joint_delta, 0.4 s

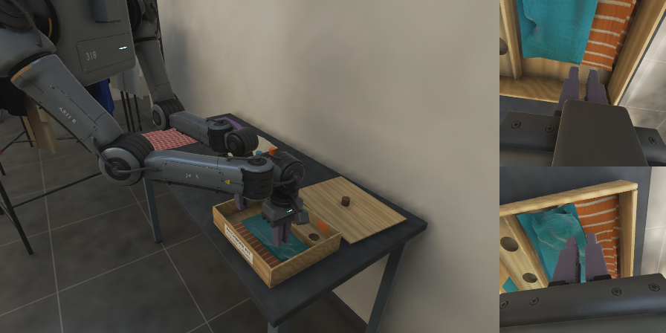R joints 31 -3 -7 58 -35 -89 -93, 578 -133 850, 0 0 -100, -70 -71 0, 13. L joints 12 -7 -32 82 4 -97 -16, 445 -3 850, 0 0 -100, -70 -71 0, 13. Torso joints 526. Base. Camera 623 -745 1402, -18 86 -48, 98 21 1

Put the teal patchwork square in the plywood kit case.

R529505470427530622490495 L523496554444483536466494 B500500500
